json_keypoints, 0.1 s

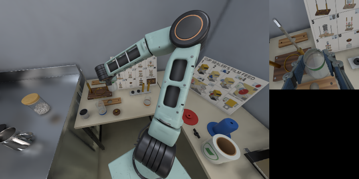R 570 -20 199, 66 -22 -72, -31 -95 1, 48. Base. Camera -9 96 669, 61 -34 -71, -48 -88 0
{"arm": {"points": [490.7, 5.9, 285.7, 580.0, 12.1, 198.8, 559.1, -52.8, 199.5]}, "base": [0.0, 0.0, 0.000]}

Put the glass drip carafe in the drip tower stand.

{"arm": {"points": [508.6, 53.1, 279.8, 596.6, 58.5, 193.3, 580.8, 2.0, 193.6]}}
